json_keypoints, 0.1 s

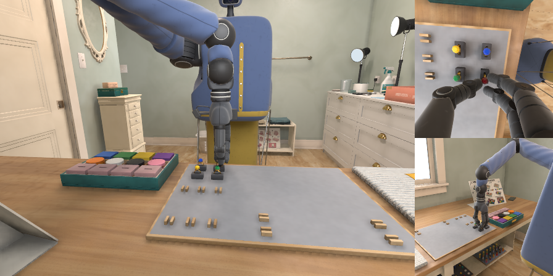R 574 -2 817, 0 0 -100, -100 -3 0, 4, tips 0 -14 176, 15 16 179, -15 9 177. Base. Camera 1246 64 1059, -95 -16 -26, -15 99 -2
{"arm": {"points": [574.6, -2.2, 937.3, 586.2, -1.6, 817.3, 562.5, -2.3, 817.3], "thumb": [0.0, -13.9, 176.3], "index": [15.2, 15.9, 178.9], "middle": [-15.2, 8.7, 177.4]}, "base": [0.0, 0.0, 0.000]}

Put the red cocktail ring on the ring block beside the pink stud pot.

{"arm": {"points": [575.1, -3.7, 961.5, 584.9, -3.1, 841.5, 564.9, -3.7, 841.6], "thumb": [0.0, -11.4, 175.6], "index": [15.2, 10.9, 177.5], "middle": [-15.2, 9.2, 177.3]}}
